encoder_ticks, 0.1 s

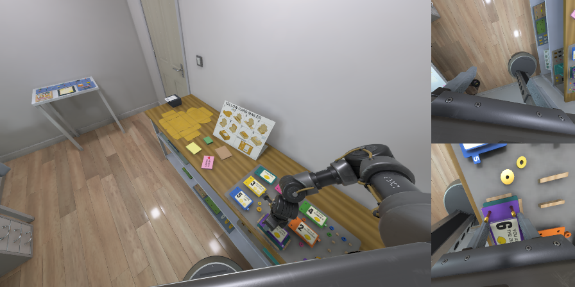R joints 64 44 -122 116 -49 -37 -60, 302 -296 54, 0 0 -100, 55 -84 0, 60. L joints -1 134 11 121 -71 42 134, 349 468 570, 0 0 -100, 0 -100 0, 110. Torso joints 921. Base. Head -7 46. Camera 130 -10 818, 69 -9 -72, -12 -99 0
2780,2547,656,3366,1494,1629,1366,60,2041,3573,2179,3427,1243,2521,3567,110,921,0,0,2048,1967,2571

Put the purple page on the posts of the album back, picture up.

2771,2545,656,3353,1505,1629,1354,58,2041,3573,2179,3427,1243,2521,3567,110,921,0,0,2048,1968,2571
